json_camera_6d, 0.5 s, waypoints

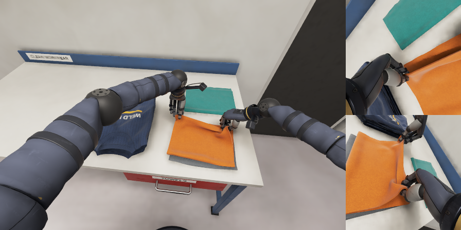R 255 69 758, -3 70 71, -76 -48 44, 0, tips 16 44 122, 21 58 125, 4 56 123, -13 53 122, -28 55 109. L 34 2 785, -5 92 39, -10 39 -92, 0, tips 16 -37 126, 25 -51 126, 5 -50 126, -13 -47 122, -27 -49 109. Base. Head 6 49. Camera 1479, 0 -66 -75
{"right": {"position": [0.255, 0.069, 0.758], "rotation": [-0.651, 0.524, -0.550, -0.759, -0.482, 0.439], "gripper": 0.000, "thumb": [0.016, 0.044, 0.122], "index": [0.021, 0.058, 0.125], "middle": [0.004, 0.056, 0.123], "ring": [-0.013, 0.053, 0.122], "little": [-0.028, 0.055, 0.109]}, "left": {"position": [0.034, 0.002, 0.785], "rotation": [0.993, 0.091, -0.075, -0.105, 0.385, -0.917], "gripper": 0.000, "thumb": [0.016, -0.037, 0.126], "index": [0.025, -0.051, 0.126], "middle": [0.005, -0.050, 0.126], "ring": [-0.013, -0.047, 0.122], "little": [-0.027, -0.049, 0.109]}, "base": [0.000, 0.000, 0.000], "head": [0.099, 0.849]}

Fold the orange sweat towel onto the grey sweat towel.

{"right": {"position": [0.257, 0.074, 0.782], "rotation": [-0.667, 0.506, -0.548, -0.745, -0.483, 0.461], "gripper": 0.000, "thumb": [0.018, 0.060, 0.115], "index": [0.020, 0.045, 0.120], "middle": [0.004, 0.053, 0.122], "ring": [-0.013, 0.053, 0.122], "little": [-0.027, 0.055, 0.109]}, "left": {"position": [0.036, 0.008, 0.806], "rotation": [0.993, 0.094, -0.075, -0.103, 0.342, -0.934], "gripper": 0.000, "thumb": [0.018, -0.068, 0.112], "index": [0.019, -0.034, 0.118], "middle": [0.005, -0.043, 0.121], "ring": [-0.013, -0.047, 0.122], "little": [-0.027, -0.049, 0.109]}, "base": [0.000, 0.000, 0.000], "head": [0.097, 0.850]}
